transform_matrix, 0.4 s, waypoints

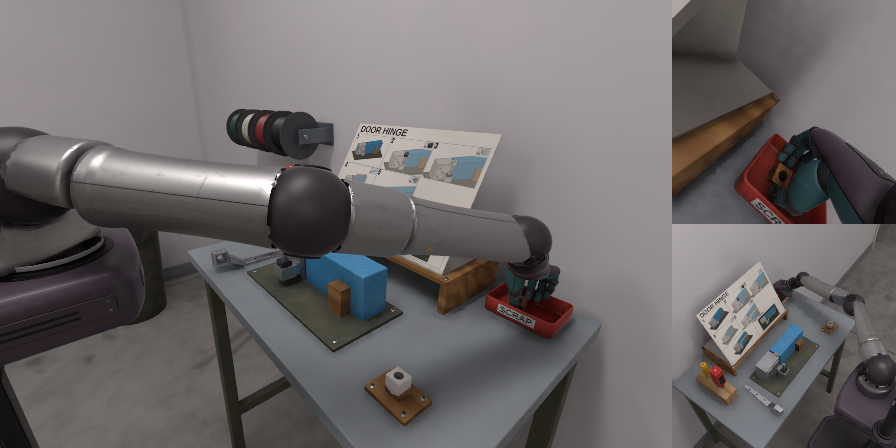R 769 -306 26, 17 3 -98, 97 18 17, 33, tips 16 23 124, 22 71 125, 4 71 126, -13 72 122, -27 74 110. Base. Camera 116 -547 416, 57 74 -35, 79 -61 -1
matrix: -0.179 0.969 0.171 0.769 0.984 0.177 0.027 -0.306 -0.004 0.173 -0.985 0.026; gripper: 0.033; thumb: 0.016 0.023 0.124; index: 0.022 0.071 0.125; middle: 0.004 0.071 0.126; ring: -0.013 0.072 0.122; little: -0.027 0.074 0.110
base: 0.000 0.000 0.000

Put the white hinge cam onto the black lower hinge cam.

matrix: -0.179 0.969 0.171 0.769 0.984 0.177 0.027 -0.306 -0.004 0.173 -0.985 0.032; gripper: 0.034; thumb: 0.015 0.022 0.124; index: 0.021 0.071 0.125; little: -0.027 0.075 0.110
